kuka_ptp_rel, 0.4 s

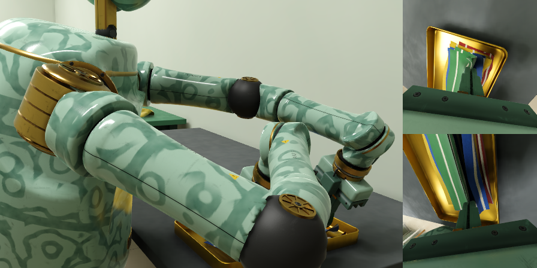R joints 79 35 -76 120 -121 93 27, 389 -38 57, -19 39 -90, 39 -81 -43, 3. L joints 100 -7 -99 47 139 -136 -49, 563 46 59, -19 40 -90, 39 -81 -44, 2. Torso joints 218. Base. Camera 247 -804 400, 6 98 -20, 100 -6 3

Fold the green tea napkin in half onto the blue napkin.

R: PTP_REL {A1 -0.25, A2 0.23, A3 0.23, A4 -0.32, A5 0.61, A6 -0.17, A7 -0.52}
R: GRIP(3.7)
L: PTP_REL {A1 -0.12, A2 -0.80, A3 -0.19, A4 -1.48, A5 0.22, A6 -0.49, A7 -0.23}
L: GRIP(3.5)
